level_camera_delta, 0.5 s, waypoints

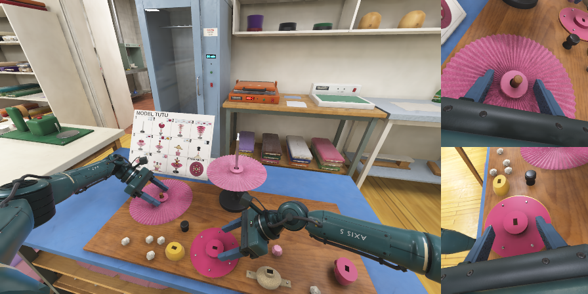R 13 470 300, -76 65 10, 13 0 99, 72. L -233 498 507, 76 64 -9, -12 0 -99, 70. Base. Camera 529, 0 48 87, 100 0 0

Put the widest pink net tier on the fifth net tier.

R500500500 L500501500499500500439 B500500500
